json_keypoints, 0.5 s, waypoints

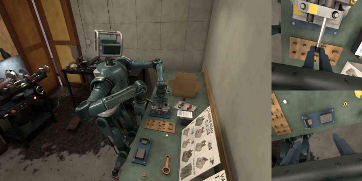R 359 -361 283, -1 1 -100, -2 -100 -1, 80. L 430 -37 128, 0 0 -100, 100 -2 0, 12. Base. Camera 552 -1034 882, -26 82 -51, 96 27 -6
{"right": {"points": [361.0, -361.8, 402.7, 360.3, -310.8, 283.1, 358.6, -411.0, 282.3]}, "left": {"points": [429.7, -37.0, 247.7, 446.5, -37.0, 127.8, 414.0, -36.3, 127.6]}, "base": [0.0, 0.0, 0.000]}

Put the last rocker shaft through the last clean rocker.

{"right": {"points": [361.2, -361.8, 402.8, 360.4, -310.6, 283.3, 358.6, -410.9, 282.4]}, "left": {"points": [429.3, -24.3, 247.9, 440.0, -23.9, 128.0, 419.5, -23.5, 127.9]}, "base": [0.0, 0.2, 0.000]}
